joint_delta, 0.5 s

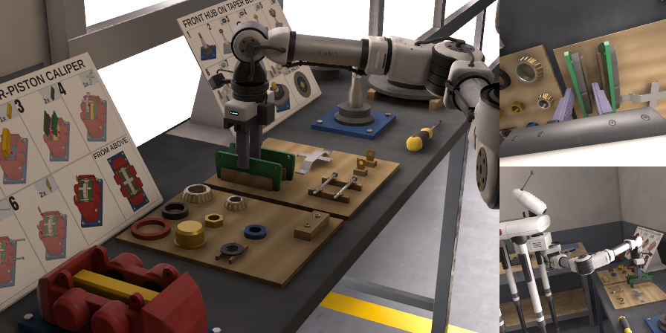R joints 58 95 -84 92 -85 96 -152, 775 -114 941, 1 0 -100, 10 -99 0, 35. Torso joints 610. Base. Camera -45 1046 1536, 53 -75 -40, -82 -58 0

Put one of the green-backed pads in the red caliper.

R501498498501498498500465
